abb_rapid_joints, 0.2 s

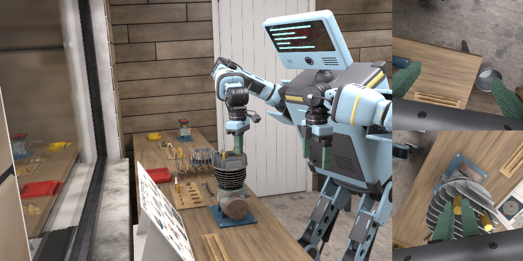R joints 150 25 -116 106 117 -73 132, 462 -101 280, 0 0 -100, 89 46 0, 12. L joints 125 51 -79 126 105 -101 57, 389 205 302, 0 -1 -100, 34 94 -1, 110. Torso joints 402. Base. Camera 1253 959 672, -49 -84 -23, -86 51 -6
T_ROB_R: MoveAbsJ [150.4,25.4,-116.3,106.1,116.8,-73.1,131.9], vmax, fine, tool0;
T_ROB_R: g_MoveTo 12.2;
T_ROB_L: MoveAbsJ [125.3,51.1,-78.6,125.8,105.3,-100.6,57.1], vmax, fine, tool0;
T_ROB_L: g_MoveTo 110.0;
Set_torso [401.9];
Set_base [0.0,0.0,0.0];

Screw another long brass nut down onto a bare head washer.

T_ROB_R: MoveAbsJ [153.6,23.8,-120.5,106.0,119.8,-69.9,156.7], vmax, fine, tool0;
T_ROB_R: g_MoveTo 0.3;
T_ROB_L: MoveAbsJ [125.3,51.1,-78.6,125.8,105.2,-100.5,57.1], vmax, fine, tool0;
Set_base [-0.3,-0.1,0.0];
